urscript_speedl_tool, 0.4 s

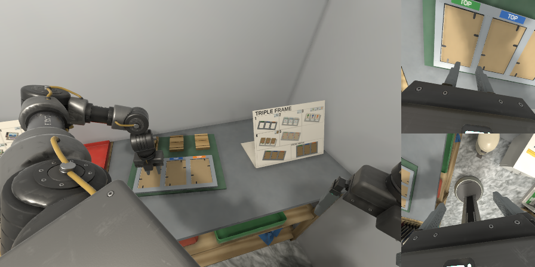R 275 324 112, 0 100 0, 74 0 -67, 110. L -208 630 463, -1 100 9, 100 0 9, 36. Head 42 41. Camera 733, 0 66 75, 100 0 0

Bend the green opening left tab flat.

speedl(in_tool([0.000, 0.000, 0.000, 0.00, 0.00, 0.00]), a=5) # right
rq_move(0) # right
speedl(in_tool([-0.044, 0.162, -0.095, 0.01, 0.22, 0.00]), a=5) # left
rq_move(28) # left
set_head([0.00, 0.00])
